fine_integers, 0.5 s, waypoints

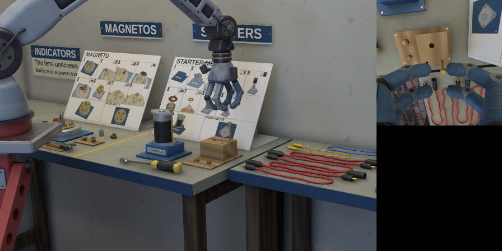R 613 -530 153, -2 -2 -100, 82 -57 0, 20, tips 18 -18 131, 18 18 131, -18 18 130, -18 -18 130. Base. Camera -1269 -725 573, 96 16 -24, 15 -99 -4
61322,-53001,15316,27680,14552,-406,1974,1826,-1820,13075,1842,1754,13114,-1842,1816,13029,-1842,-1818,13040,0,0,0

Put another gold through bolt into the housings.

61177,-56293,14060,22100,22110,-263,1947,1825,-1825,13077,1842,1721,13115,-1842,1826,13021,-1842,-1829,13033,-8,-6,2
